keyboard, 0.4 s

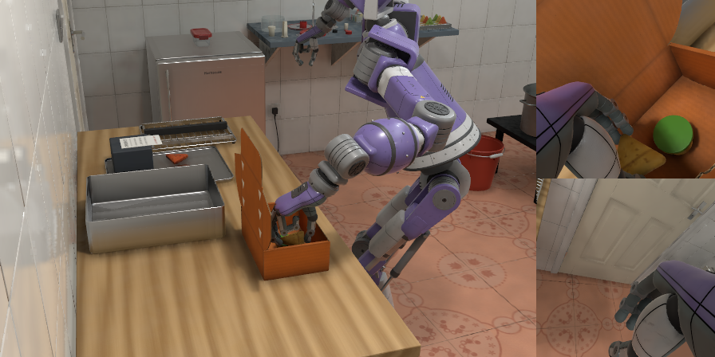R 138 600 2285, 0 100 0, -96 0 28, 22, tips 15 28 124, 24 65 125, 6 65 125, -10 40 66. L 50 686 1158, 0 100 0, 100 0 0, 45, tips 16 -16 124, 23 -77 125, 6 -75 125, -10 -42 59. Base. Camera 752, 0 43 90, 100 0 0

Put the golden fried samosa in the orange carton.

L> f40 x15 thumb 0 4 1 index 1 -3 0
